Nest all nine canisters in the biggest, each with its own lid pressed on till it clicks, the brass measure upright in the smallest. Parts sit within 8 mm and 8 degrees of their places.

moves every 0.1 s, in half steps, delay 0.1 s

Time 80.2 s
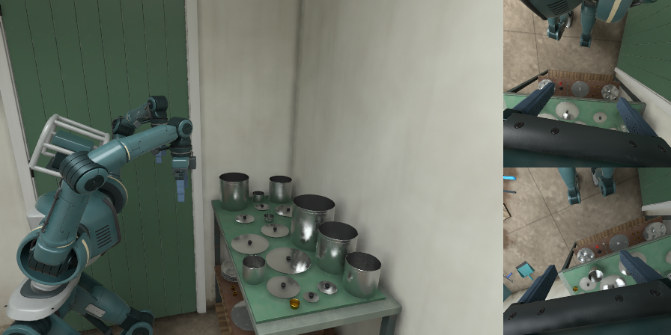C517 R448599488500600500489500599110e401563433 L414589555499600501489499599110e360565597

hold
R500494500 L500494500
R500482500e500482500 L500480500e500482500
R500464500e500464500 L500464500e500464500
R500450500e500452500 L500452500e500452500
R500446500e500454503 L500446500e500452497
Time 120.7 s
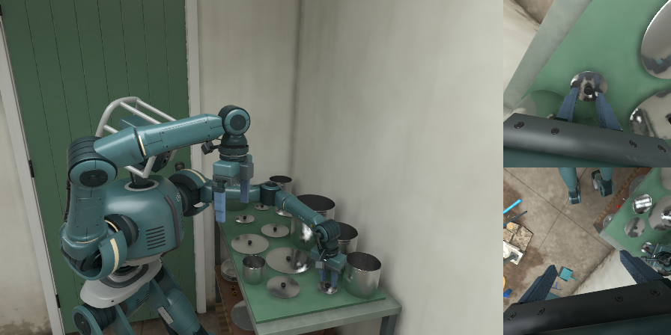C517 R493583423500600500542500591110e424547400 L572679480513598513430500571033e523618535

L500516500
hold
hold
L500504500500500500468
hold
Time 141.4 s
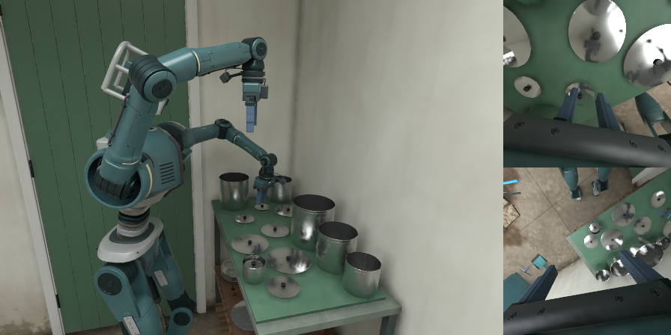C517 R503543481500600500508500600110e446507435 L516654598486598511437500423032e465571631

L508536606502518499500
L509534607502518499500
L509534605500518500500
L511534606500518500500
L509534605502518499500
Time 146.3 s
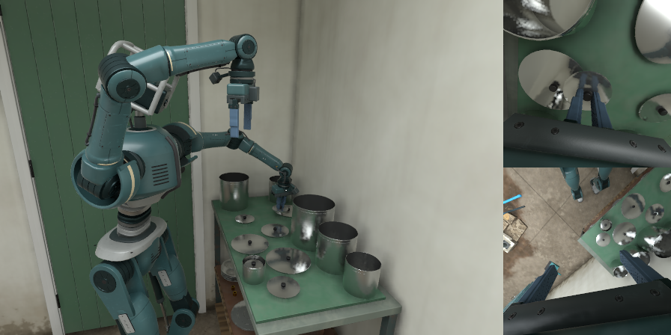C517 R496543464500600500526500597110e432507429 L542672623493598516409500458015e482580621

hold
hold
L497480492500502500500
L493462480500504500500
L489446454500508500500
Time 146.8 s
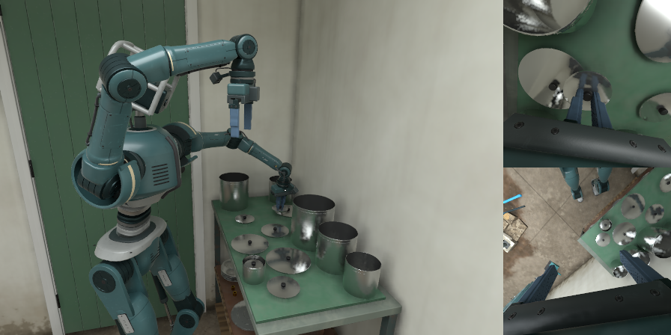C517 R496543464500600499526500597110e432507429 L542668621493598516409500460015e480578623

L481446427500514500500
L477450408500518500500
L474458403501518502500
L473466398500520503500
L473472396498520501500
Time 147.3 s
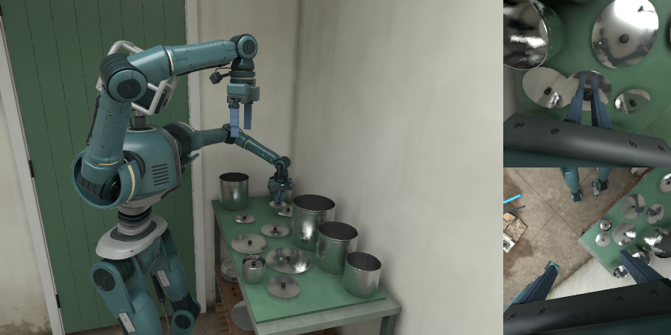C517 R496543464500600499526500597110e432507429 L536656599496598517404500474015e478574625

Re500500500 L472476394500520500500e524486482
L473478396500520500500
L474480393498520501500
L472484394498520501500
L472488394501520502500
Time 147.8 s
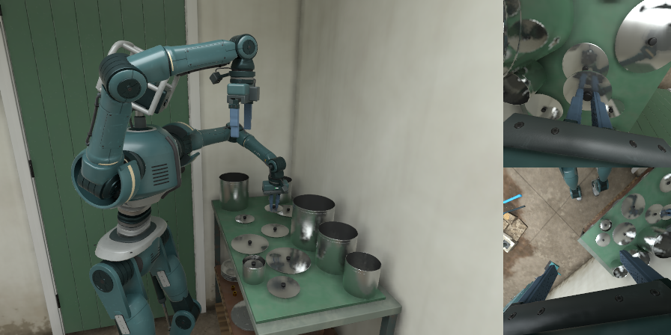C517 R496543463500600499526500597110e432507429 L529651574499598517401500490015e485572618

L472490394500520500500
L474490393500520500500e548490443
L473492391498522501500e549488435
L473494391500522500500
L473496391500520500500
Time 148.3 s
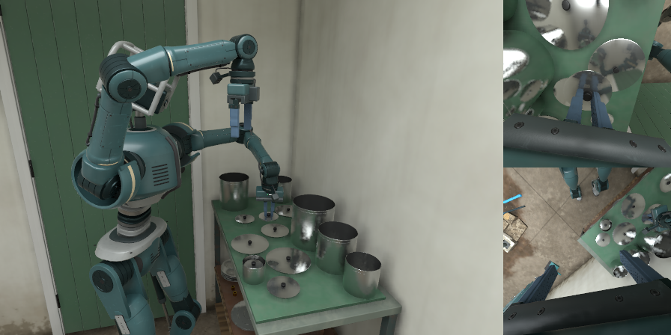C517 R496543464500600499526501597110e432507429 L522649546502598518400500509015e498570602

L474500393500520500500
L473504391498520501500
L474506393498520501500
L472510394500520500500
L472516394499520498500e520508401
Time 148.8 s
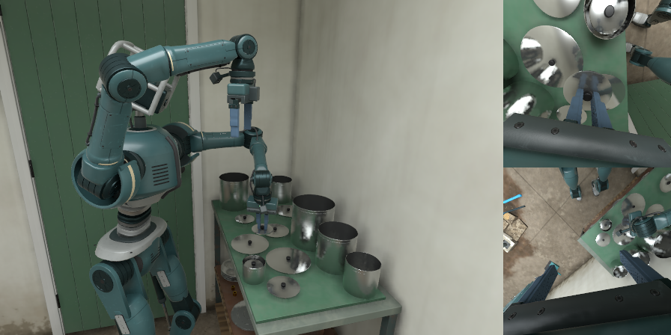C517 R496543464500600499526501597110e432507429 L513650515505598517404500528015e507573578

L475524397499520498500
L477534408500518500500
L482542424500516500500
L487544452
L496536478
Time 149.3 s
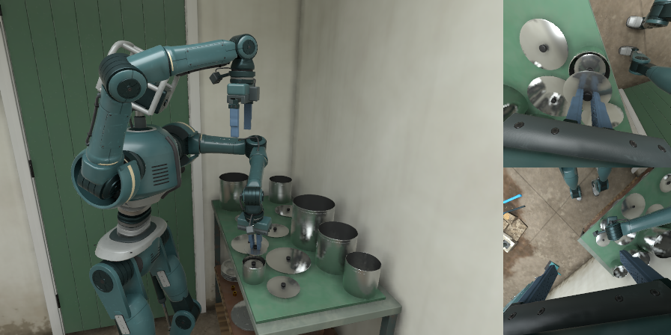C517 R496543463500600499526500597110e432507429 L508659494508598517409500542015e508578556

L499522496
L500508500498502501500
hold
L500500500500500500500
hold
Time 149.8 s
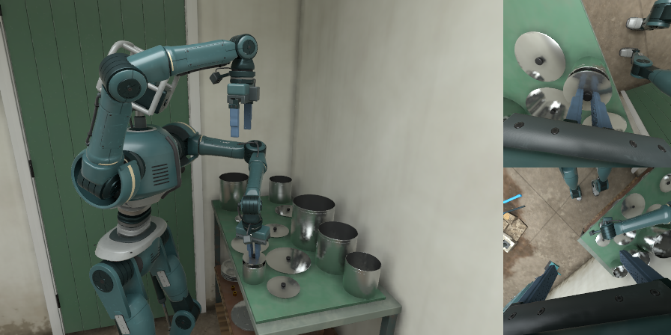C517 R496543463500600500526500597110e432507429 L507661494507598516410500543015e508580555

hold
L500506500
L500514500
L500518500
L500518500
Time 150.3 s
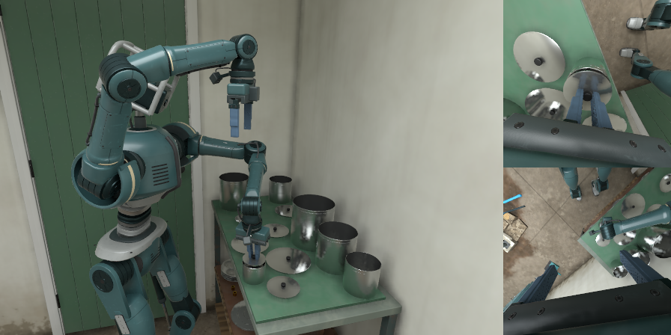C517 R496543463500600500526500597110e432507429 L507664494508598516409500542015e508582555

L500516500
L500518500
L501522502
L501530502
L503534500
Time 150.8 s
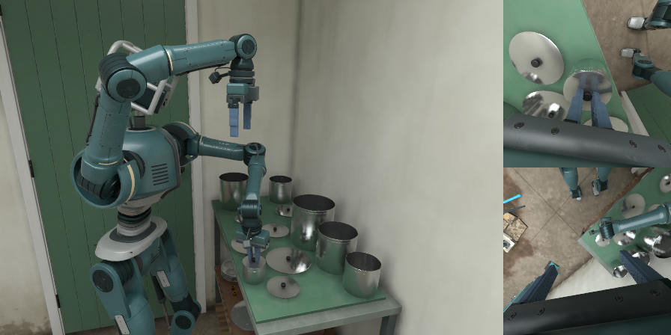C517 R496542464500600499526500597110e432507429 L507665493508598516409500542015e507583554

L501538502500500500500
hold
L501538502
hold
hold
L501516502
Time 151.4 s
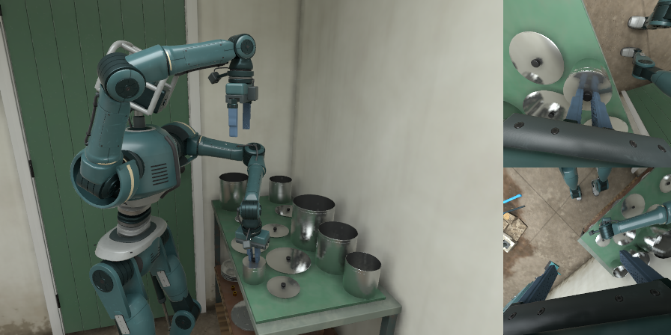C517 R495542464500600499526500597110e432507429 L507665493508598517409500542015e507583554

L501494504
L495470521498502501500
L491446541500506500500
L483438569500510500500
L482442590500514500500
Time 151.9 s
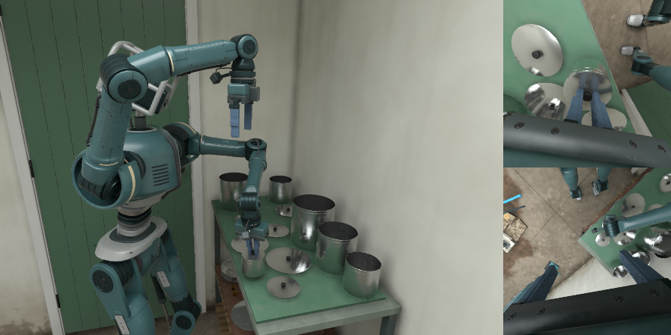C517 R496542463500600500526500597110e432507429 L505655504509598515412501547015e508577563

L484452601500516500500
L488460605503518500500e481460606
L491464610503518500500e470464611
L497466611501518502500e457472618
L504470611500520500500e444480617
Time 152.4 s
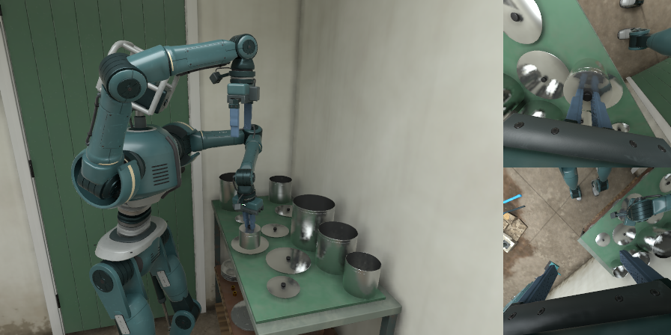C517 R496543463500600500526500597110e432507429 L503646529511598514419500559015e502568592

L511470611502520499500e435482614
L520472609502520499500
L529474608500522500500
L538478606501522502500
L547478602503522500500
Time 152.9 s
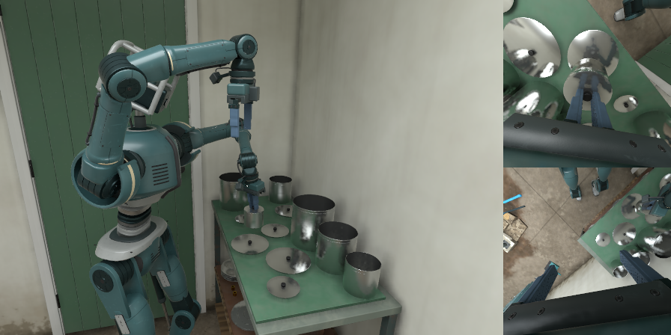C517 R496543464500600500526500597110e432507429 L510639557513598511432501573015e482567620

L558480596502522499500
L564482592500522500500
L571484584500522500500
L581486580502524499500
L587488572500522497500
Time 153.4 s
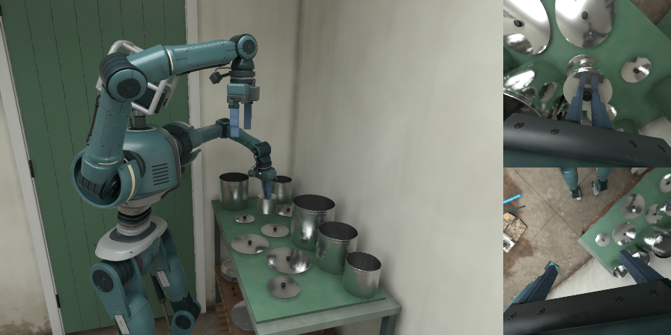C517 R496543464500600500526500597110e432507429 L527635580515598509448500585015e470570630

L593490566500522497500
L597494558502520499500e530486480
L602496552502520499500e543482471
L606500547502520499500
L605506542500520500500
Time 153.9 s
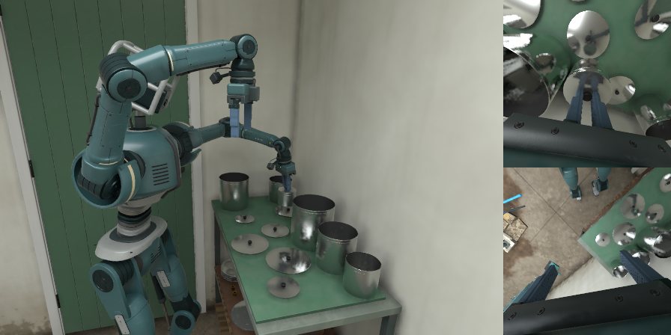C517 R496543463500600500526500597110e432507429 L556635596516598506465500594015e478567625

L599514534499516498500
L590520526500514497500
L562526514502510499500
L534528505502506499500
L513520501
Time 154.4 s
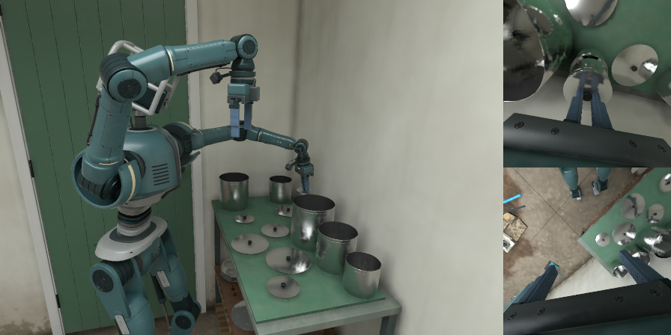C517 R496543463500600499526500597110e432507429 L572641601517598504474500597015e490570613

hold
hold
hold
hold
L499508498
L499518498501500502500
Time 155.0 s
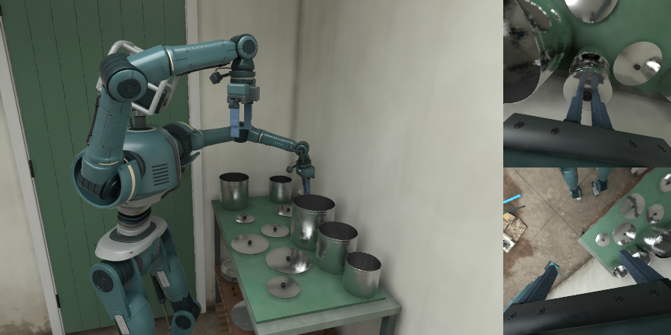C517 R496543464500600500526500597110e432507429 L572641601517598504474500597015e491571612

L499532498
L500544500
L500560500
L500568500
L500566500
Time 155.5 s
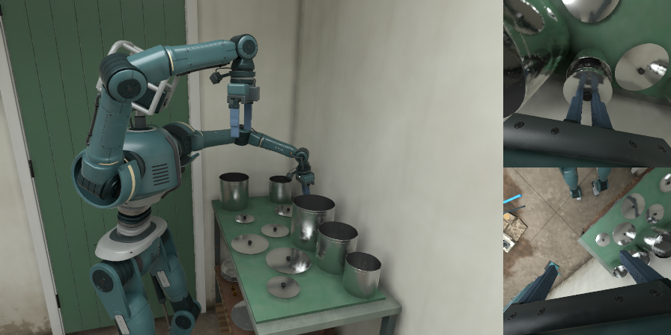C517 R496543464500600499526500597110e432507429 L572655600516599505474500597015e493576610

L500556500
L500540500
L500524500500500500510
L500510500500500500506
L500502500
